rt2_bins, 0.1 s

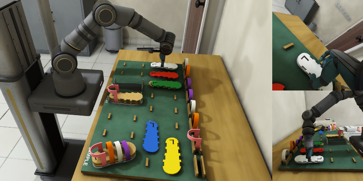R 488 261 37, 0 0 -100, 0 100 0, 29, tips 13 11 91, 13 68 92, 5 37 62. Base. Camera 448 -790 650, -8 79 -61, 99 10 1

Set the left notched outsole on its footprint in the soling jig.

0 128 128 127 128 128 128 162 128 128 128 128 128 128 128 128 128 128 128 128
